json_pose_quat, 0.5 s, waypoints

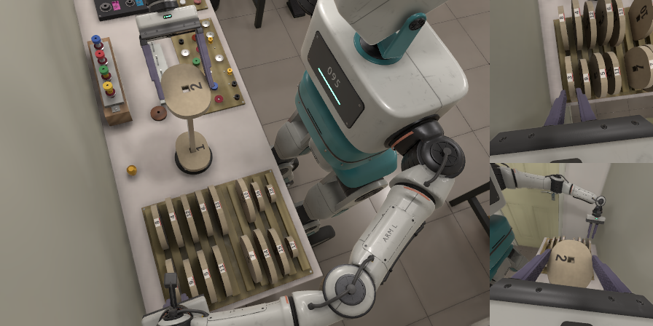R 432 -132 357, 5 85 -53, 100 -6 0, 102. L 613 269 108, -1 -27 -96, -100 6 0, 25. Base. Camera 553 338 1057, -23 -33 -92, -92 39 8
{"right": {"position": [0.432, -0.132, 0.357], "rotation": [0.332, -0.638, -0.599, -0.352], "gripper": 0.102}, "left": {"position": [0.613, 0.269, 0.108], "rotation": [0.097, 0.679, -0.722, 0.094], "gripper": 0.025}, "base": [0.000, 0.000, 0.000]}

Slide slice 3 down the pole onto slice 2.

{"right": {"position": [0.432, -0.130, 0.315], "rotation": [0.333, -0.636, -0.599, -0.355], "gripper": 0.098}, "left": {"position": [0.611, 0.256, 0.063], "rotation": [0.095, 0.679, -0.722, 0.094]}}
